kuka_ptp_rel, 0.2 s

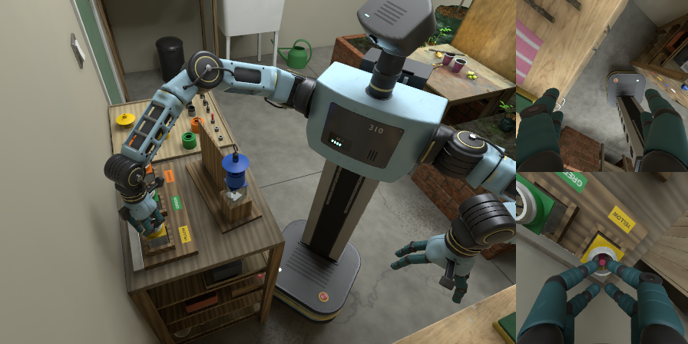R joints -60 141 25 67 -45 63 92, 561 -392 954, 1 3 -100, -2 100 3, 11, tips 18 -13 130, 19 14 131, -19 11 130, -19 -10 131. L joints 90 80 -72 133 -78 103 -36, 340 278 1069, 0 0 -100, 0 -100 0, 112, tips 19 66 131, 19 -66 131, -19 -66 131, -19 66 131. Torso joints 718. Base. Camera 812 89 1708, -59 -33 -74, -54 84 5

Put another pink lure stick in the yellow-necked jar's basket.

R: PTP_REL {A1 2.28, A2 -0.20, A3 -0.33, A4 0.56, A5 0.03, A6 1.70, A7 0.36}
R: GRIP(22.5)
R: SET_thumb({thumb_x 0.0, thumb_y -3.6, thumb_z 0.0})
R: SET_index({index_x 0.0, index_y 3.4, index_z -0.2})
R: SET_middle({middle_x 0.0, middle_y 2.1, middle_z 0.0})
R: SET_ring({ring_x 0.0, ring_y -3.5, ring_z 0.0})
L: PTP_REL {A1 0.00, A2 0.08, A3 0.01, A4 0.06, A5 0.02, A6 -0.02, A7 -0.03}
